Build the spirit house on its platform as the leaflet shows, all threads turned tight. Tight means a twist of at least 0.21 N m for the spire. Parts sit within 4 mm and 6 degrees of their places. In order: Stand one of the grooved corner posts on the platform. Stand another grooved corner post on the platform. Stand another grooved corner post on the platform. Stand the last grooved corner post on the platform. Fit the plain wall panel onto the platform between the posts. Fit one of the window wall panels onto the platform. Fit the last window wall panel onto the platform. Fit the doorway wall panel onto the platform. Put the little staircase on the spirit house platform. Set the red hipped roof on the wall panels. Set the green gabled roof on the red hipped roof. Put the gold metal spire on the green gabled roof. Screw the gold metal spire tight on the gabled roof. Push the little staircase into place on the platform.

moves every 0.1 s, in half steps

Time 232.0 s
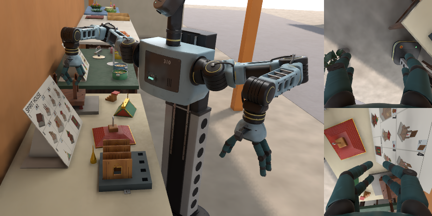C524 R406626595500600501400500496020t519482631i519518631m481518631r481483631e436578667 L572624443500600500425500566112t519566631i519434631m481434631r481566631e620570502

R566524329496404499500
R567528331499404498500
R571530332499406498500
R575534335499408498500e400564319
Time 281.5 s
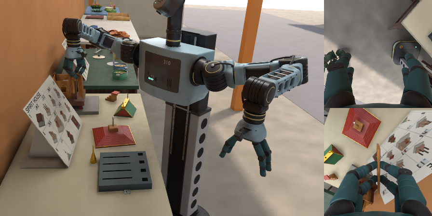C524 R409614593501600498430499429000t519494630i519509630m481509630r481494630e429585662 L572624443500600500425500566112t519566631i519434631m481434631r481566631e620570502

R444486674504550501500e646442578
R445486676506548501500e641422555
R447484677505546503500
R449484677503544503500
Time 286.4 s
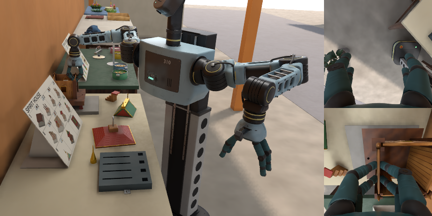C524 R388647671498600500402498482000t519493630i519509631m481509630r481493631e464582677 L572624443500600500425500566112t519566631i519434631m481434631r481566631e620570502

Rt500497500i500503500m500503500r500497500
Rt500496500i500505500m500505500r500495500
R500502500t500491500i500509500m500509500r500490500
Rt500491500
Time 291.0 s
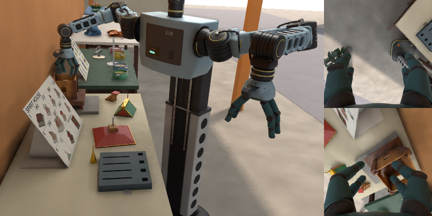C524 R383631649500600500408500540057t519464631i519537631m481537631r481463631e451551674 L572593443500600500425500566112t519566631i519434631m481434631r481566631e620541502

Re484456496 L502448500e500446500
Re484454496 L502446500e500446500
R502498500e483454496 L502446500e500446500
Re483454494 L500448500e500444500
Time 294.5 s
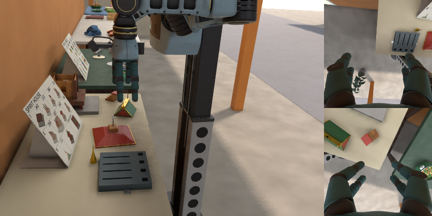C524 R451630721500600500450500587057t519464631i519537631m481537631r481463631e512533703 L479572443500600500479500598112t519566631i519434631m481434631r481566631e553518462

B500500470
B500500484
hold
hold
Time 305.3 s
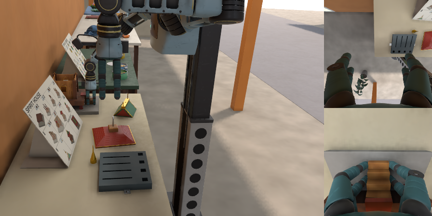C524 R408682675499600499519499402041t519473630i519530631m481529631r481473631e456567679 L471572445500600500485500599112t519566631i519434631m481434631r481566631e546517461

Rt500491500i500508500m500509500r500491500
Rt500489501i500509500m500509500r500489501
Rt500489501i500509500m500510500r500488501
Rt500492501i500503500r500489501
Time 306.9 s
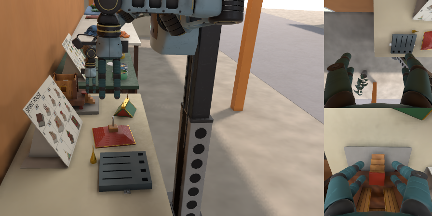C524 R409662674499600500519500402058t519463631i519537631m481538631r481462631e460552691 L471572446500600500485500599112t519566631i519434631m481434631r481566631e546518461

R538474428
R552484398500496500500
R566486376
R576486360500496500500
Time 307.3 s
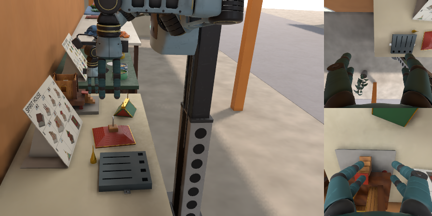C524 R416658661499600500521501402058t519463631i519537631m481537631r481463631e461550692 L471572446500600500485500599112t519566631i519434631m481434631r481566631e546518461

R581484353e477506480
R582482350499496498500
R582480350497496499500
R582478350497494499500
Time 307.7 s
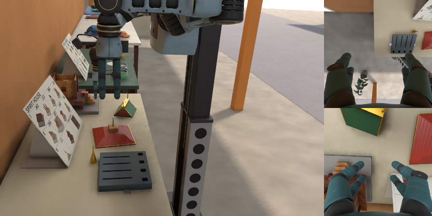C524 R428656637500600501523501403058t519463631i519537631m481537631r481463631e457552688 L471572446500600500485500599112t519566631i519434631m481434631r481566631e546518461

R582478350
R582480350498496501500e447536424
R579486349500496500500
R577492348498496501500
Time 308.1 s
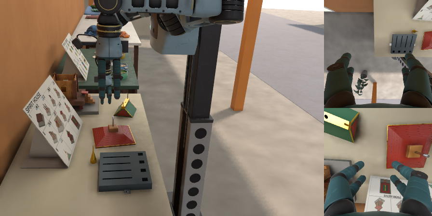C524 R441653613499600501525501403058t519463631i519537631m481537631r481463631e449557677 L471572446500600500485500599112t519566631i519434631m481434631r481566631e546517461

R571500355497496499500
R565508370497496499500
R551518396
R537524426
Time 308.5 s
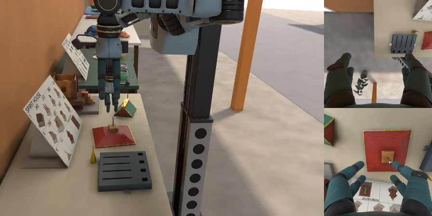C524 R451654591500600501527500404058t519463631i519537631m481537631r481463631e444566660 L471572445500600500485500599112t519566631i519434631m481434631r481566631e546517461

R523524455
hold
hold
hold
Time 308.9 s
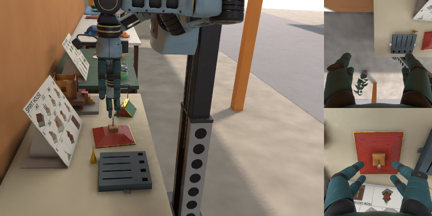C524 R454657586500600500527500404058t519463631i519537631m481537631r481463631e444570654 L471572445500600500485500599112t519566631i519434631m481434631r481566631e546517461

R503500501
hold
R503502501
R501514502
R501532502e502510486
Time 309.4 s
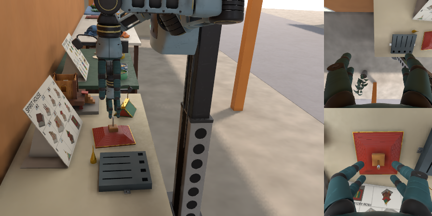C524 R454658585500600500527500404058t519463631i519537631m481537631r481463631e444570654 L471572445500600500485500599112t519566631i519434631m481434631r481566631e546517461

R501554502
R500570500
R500580500
R502582499
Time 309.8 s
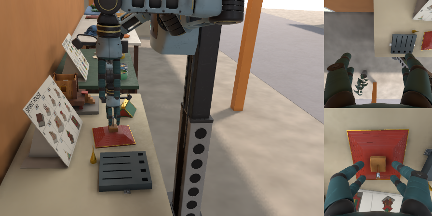C524 R454669585500600500527500404058t519463631i519537631m481537631r481463631e445574651 L471572445500600500485500599112t519566631i519434631m481434631r481566631e546518461

R501572502
R501556502t500505500i500495501m500495500r500505500
R501536502
Rt500505500i500495500r500505500
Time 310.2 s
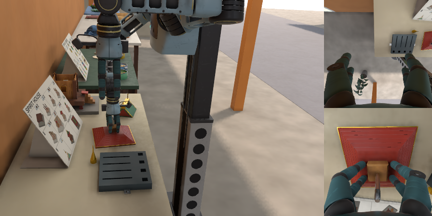C524 R454678585500600500527500404051t519467631i519534631m481534631r481466631e448578648 L471572445500600500485500599112t519566631i519434631m481434631r481566631e546517461

Rt500505500i500495500m500495500r500505500
Rt500505500i500495500m500495500r500505500
Rt500505500i500495500m500495500r500505500
Rt500506500i500495500m500494500r500505500
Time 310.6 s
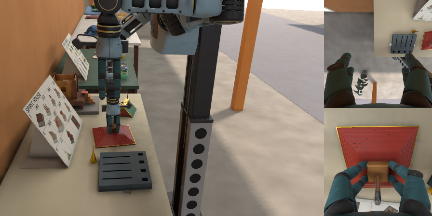C524 R454678585500600500527500404042t519471631i519529631m481530631r481471631e449579647 L471572445500600500485500599112t519566631i519434631m481434631r481566631e546518461

Rt500501500i500495500m500494500r500502500
Rt500501500i500499500m500499500
Rt500514496i500479494m500480494r500520494
Rt500528490i500462483m500462483r500539483
Rt500536482i500451470m500451470r500549470
R501496502t500535483m500452471
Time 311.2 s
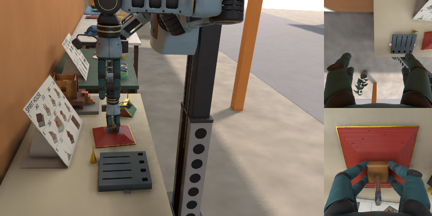C524 R454678585500600500527499404037t519474630i519527631m481527631r481474631e449579648 L471572446500600500485500599112t519566631i519434631m481434631r481566631e546518461

R503482501t500534484r500547471
R501462502t500533484
R495432513
R486408531e472446547
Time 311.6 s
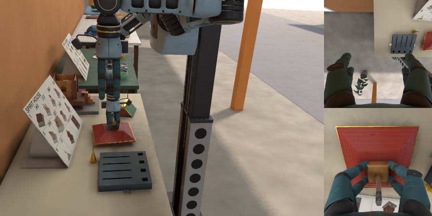C524 R453672586500600500527500404037t519474630i519527631m481527631r481474631e447577650 L471572445500600500485500599112t519566631i519434631m481434631r481566631e546518461

R476384554
R465374578500502500500
R456372595
R449378605502504499500
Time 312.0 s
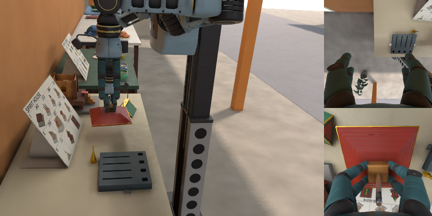C524 R447653597500600499526499404037t519474630i519527631m481527631r481474631e444565664 L471572445500600500485500599112t519566631i519434631m481434631r481566631e546518461

R444384612502504499500
R439388617502504499500
R434394620503504501500
R431402621502504499500
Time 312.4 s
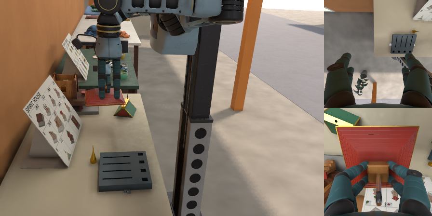C524 R438636615500600500524500403037t519474630i519527631m481527631r481474631e451551682 L471572446500600500485500599112t519566631i519434631m481434631r481566631e546518461

R422410623502504499500
R416416624500504500500
R407424624501504502500
R400434623501506502500e543464532
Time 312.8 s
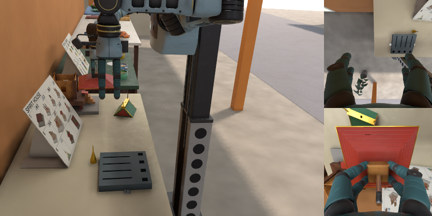C524 R424624635500600499523499403037t519474630i519527631m481527631r481474631e462542694 L471572446500600500485500599112t519566631i519434631m481434631r481566631e546518461

R389446618
R380458613
R370470607500504500500
R364482600501504502500
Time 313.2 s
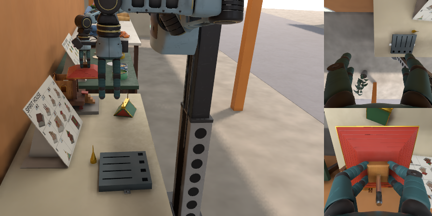C524 R405618652501600499520499402037t519474630i519527631m481527631r481474631e464539696 L471572446500600500485500599112t519566631i519434631m481434631r481566631e546518461

R359496590501504502500
R359508581
R369516565502504504500
R385524552
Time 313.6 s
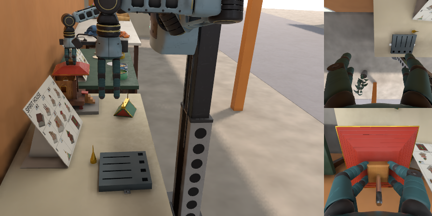C524 R383620665501600499519499402037t519474630i519527631m481527631r481474631e454541688 L471572446500600500485500599112t519566631i519434631m481434631r481566631e547518461

R414526534
R444528521
R471518510
hold
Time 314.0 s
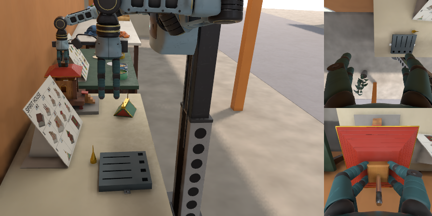C524 R373625668500600499518499402037t519474630i519527631m481527631r481474631e446545678 L471572446500600500485500599112t519566631i519434631m481434631r481566631e547517461

R498500501
hold
hold
hold
R503504501
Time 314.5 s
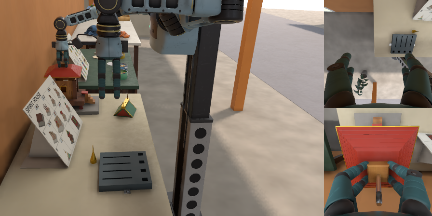C524 R373625668500600500518500402037t519474630i519527631m481527631r481474631e446546677 L471572446500600500485500599112t519566631i519434631m481434631r481566631e547518461

R503510501497500499500
R504514503
R503512501t500532485m500452470e492506488
R503510501e493504490
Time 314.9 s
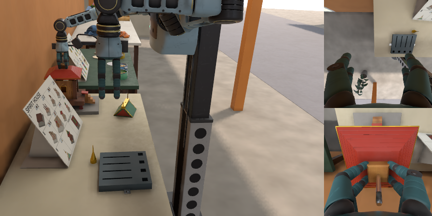C524 R373628669500600499518498402037t519474630i519527631m481527631r481474631e445547676 L471572446500600500485500599112t519566631i519434631m481434631r481566631e547518461

R502508499e492500488
R504508498
R504508498
R504508500
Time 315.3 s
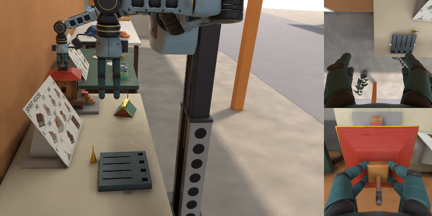C524 R373630669500600499518499402037t519474630i519527631m481527631r481474631e444548675 L471572446500600500485500599112t519566631i519434631m481434631r481566631e547517461

R503508501
R503506501
R502504499
Ri500451469
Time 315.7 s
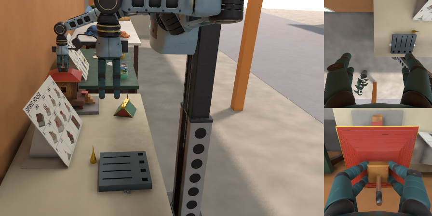C524 R372632669500600499518499402037t519474630i519527631m481527631r481474630e444548674 L471572446500600500485500599112t519566631i519434631m481434631r481566631e547517461

hold
hold
hold
R504504500t500517494i500472489m500472489r500527490
Rt500501500i500501500m500499500r500500501
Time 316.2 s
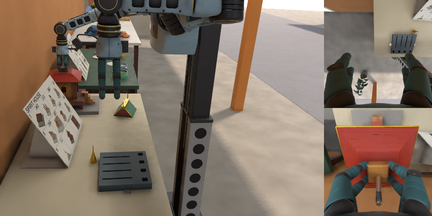C524 R372632669500600499518499402037t519473630i519527631m481527631r481473631e444549674 L471572446500600500485500599112t519566631i519434631m481434631r481566631e546517461

Rt500498500i500502500m500502500r500498500
Rt500496500i500504500m500504500r500496500
R503504501t500491500i500509500m500509500r500491500
Rt500490500i500510500m500509500r500490500
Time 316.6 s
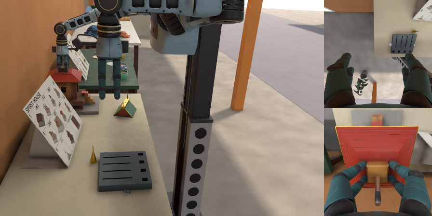C524 R373632668500600499518499402049t519467630i519533631m481533631r481469630e444549674 L471572445500600500485500599112t519566631i519434631m481434631r481566631e546517461

Rt500490501i500510500r500490501
Rt500493501i500504500m500503500r500491501
Rt499495501i500499500r500492501
Ri500498500
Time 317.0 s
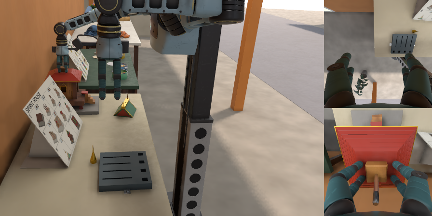C524 R373632668500600499518499402062t519460631i519538631m481537631r481461631e444549674 L471572445500600500485500599112t519566631i519434631m481434631r481566631e546517461

R503494505t500504500i500494500m500494500r500506500
R503478505502500499500t500513499i500484498m500483498r500519498
R502454504t500521496i500472493m500471493r500532492
R503432501t500499500i500504500m500505500r500497500
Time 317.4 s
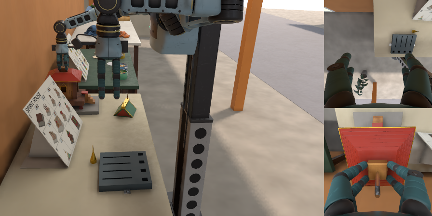C524 R372628669500600500518500402036t518472630i519525630m481525630r481473630e444547675 L471572446500600500485500599112t519566631i519434631m481434631r481566631e546517461

R504418500i500511501m500511501
R504412500t500489502i500516502m500516502r500485502
R505418502t500505500i500494500m500494500r500506500
R508430503t500519497i500473494m500472494r500527494
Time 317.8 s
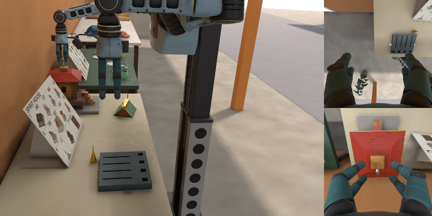C524 R373615669500600500518500402048t518467631i519532631m481532631r481469631e446542679 L471572446500600500485500599112t519566631i519434631m481434631r481566631e547517461

R524454504500504500500t500505500i500495500m500495500r500505500
R545480505500512500500t500504499i500495499m500495499r500505499
R576510505500528500500t500496501i500508502m500509502r500491502e550488556
R603536505500544500500r500495501
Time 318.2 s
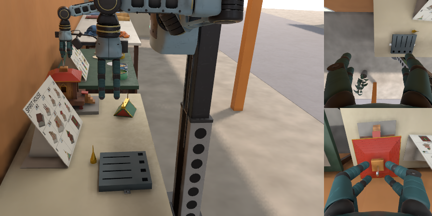C524 R380612669499600501510501400034t518474631i519524630m481524631r481476630e451539686 L471572446500600500485500599112t519566631i519434631m481434631r481566631e547517461

R623558501499562498500
R636574495497574499500m500502500
R638580490497584499500
R633582485497588499500
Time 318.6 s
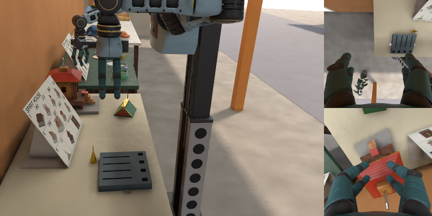C524 R400623668499600501471500404037t518473631i519527631m481527631r481473631e464540696 L471572446500600500485500599112t519566631i519434631m481434631r481566631e546517461

R630580483497590499500
R624580481499590498500
R622578480499590498500
R621576478499590498500
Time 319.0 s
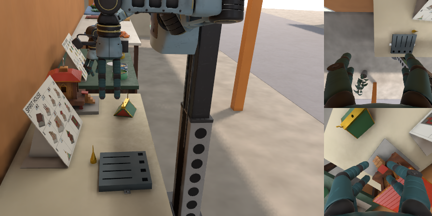C524 R419636666500600501429500430037t518473631i519527631m481527631r481473631e474541701 L471572446500600500485500599112t519566631i519434631m481434631r481566631e546517461

R623576477497590499500
R626576476498590501500
R632578477498588501500
R637582479498588501500
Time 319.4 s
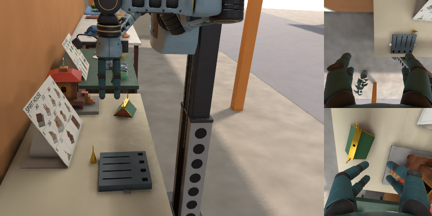C524 R439648662500600501404500471037t518473631i519527631m481527631r481473631e479543702 L471572446500600500485500599112t519566631i519434631m481434631r481566631e546517461

R633580481498580501500
R624574484498568501500
R601564488497548499500
R573552495499530498500
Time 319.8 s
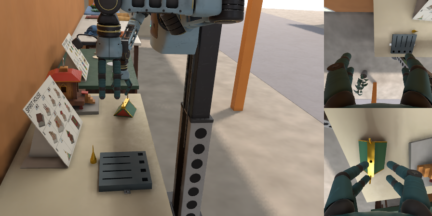C524 R457660659500600500400500506037t518473631i519527631m481527631r481473631e480546703 L471572446500600500485500599112t519566631i519434631m481434631r481566631e546517461

R546538498e486514494
R524522499500506500500
hold
hold
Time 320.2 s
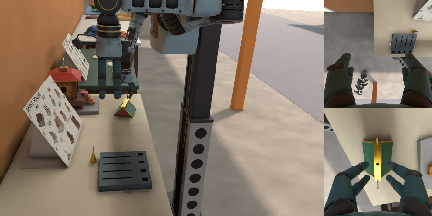C524 R461664659500600500401500511037t518473631i519527631m481527631r481473631e479548702 L471572446500600500485500599112t519566631i519434631m481434631r481566631e546517461

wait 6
R500500500
hold
hold
R501512502
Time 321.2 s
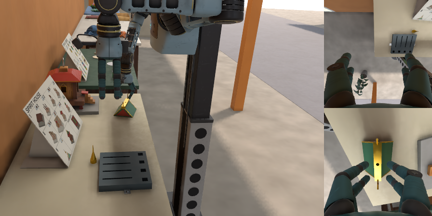C524 R461664659500600500401500511037t518473631i519527631m481527631r481473631e479548702 L471572446500600500485500599112t519566631i519434631m481434631r481566631e546517461

R501526502
R503544501
R502554499
R502552499
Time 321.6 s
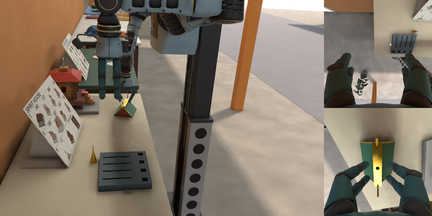C524 R461671659500600500401500511037t518473631i519527631m481527631r481473631e475551700 L471572446500600500485500599112t519566631i519434631m481434631r481566631e546517461

R502544499t500505500i500496500m500495500r500505500
R502528499
Ri500495500r500505500
Rt500505500i500496500m500495500r500505500
